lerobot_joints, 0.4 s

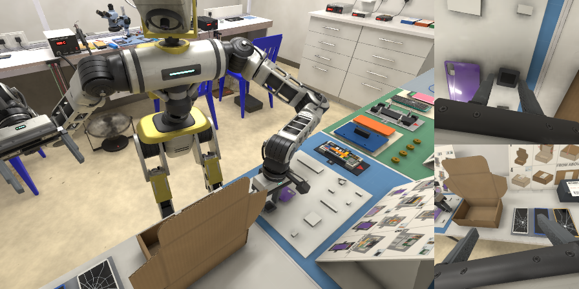R joints -30 35 74 143 -82 85 -20, 288 -358 250, 78 36 -52, 45 -89 5, 110. L joints 58 37 -71 105 -115 94 69, 415 141 25, 0 -1 -100, 12 -99 1, 45. Torso joints 371. Base. Camera 766 -195 609, -71 33 -62, 42 91 0
{"right_j1.pos": -30.1, "right_j2.pos": 35.0, "right_j3.pos": 73.7, "right_j4.pos": 143.0, "right_j5.pos": -82.1, "right_j6.pos": 84.6, "right_j7.pos": -20.0, "right_grip.pos": 100, "left_j1.pos": 57.8, "left_j2.pos": 37.4, "left_j3.pos": -70.7, "left_j4.pos": 104.7, "left_j5.pos": -114.6, "left_j6.pos": 94.3, "left_j7.pos": 69.1, "left_grip.pos": 41, "t1.pos": 371.1, "forward.pos": 0.0, "left.pos": 0.0, "turn_left.pos": 0.0}

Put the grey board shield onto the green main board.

{"right_j1.pos": -30.1, "right_j2.pos": 35.0, "right_j3.pos": 73.7, "right_j4.pos": 143.0, "right_j5.pos": -82.1, "right_j6.pos": 84.6, "right_j7.pos": -20.0, "right_grip.pos": 100, "left_j1.pos": 57.8, "left_j2.pos": 37.0, "left_j3.pos": -71.1, "left_j4.pos": 104.4, "left_j5.pos": -115.0, "left_j6.pos": 94.4, "left_j7.pos": 69.2, "left_grip.pos": 41, "t1.pos": 371.1, "forward.pos": 0.0, "left.pos": 0.0, "turn_left.pos": 0.0}
